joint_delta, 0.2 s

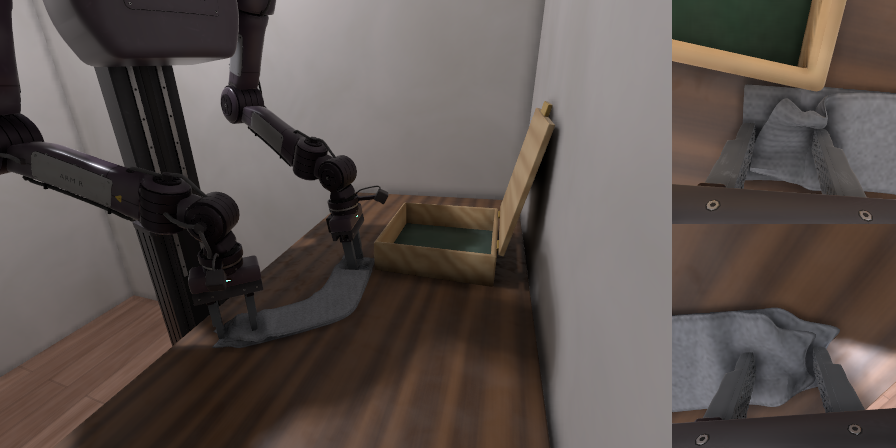R joints -17 12 -31 92 -3 -72 66, 283 -93 17, 0 0 -100, -51 -86 0, 46. L joints -28 0 -5 97 13 -61 17, 303 221 17, 13 5 -99, 42 -91 0, 46. Torso joints 945. Base. Camera 773 -336 403, -64 68 -37, 75 66 -8

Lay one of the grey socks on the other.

R491505506517498492498500 L492502506515498492498499 B500500500
